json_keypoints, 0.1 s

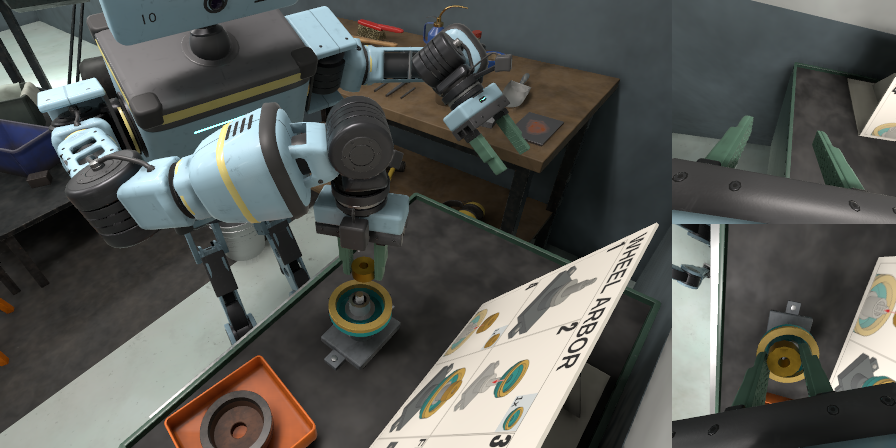R 560 8 129, 1 0 -100, 77 64 1, 34. L 513 353 149, 76 17 -63, 21 -98 -1, 70. Camera 904 -225 586, -65 37 -67, 54 84 -6
{"right": {"points": [559.2, 7.8, 248.8, 539.5, -9.4, 128.5, 581.2, 25.3, 129.0]}, "left": {"points": [422.3, 332.2, 224.1, 523.0, 308.8, 148.2, 504.0, 397.0, 149.4]}}

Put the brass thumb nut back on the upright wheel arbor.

{"right": {"points": [571.4, -7.9, 246.8, 558.0, -23.6, 126.6, 587.1, 8.4, 127.0]}, "left": {"points": [422.4, 331.9, 223.8, 523.0, 308.5, 148.0, 504.0, 396.7, 149.2]}}
